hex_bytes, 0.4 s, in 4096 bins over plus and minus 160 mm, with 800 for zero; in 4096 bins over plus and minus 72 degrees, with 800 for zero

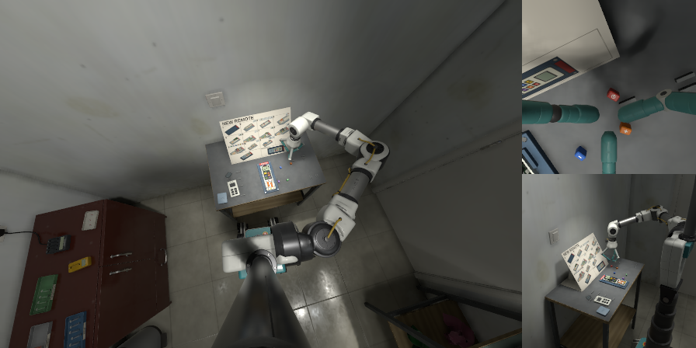R 183 1025 534, 0 100 -1, 76 0 -65, 20, tips 0 -17 167, 14 8 168, -14 8 168. Base. Camera 1073, 0 93 36, 100 0 0

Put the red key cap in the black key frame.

8377DC9E980980880FE29800800800800800800800800800800800800
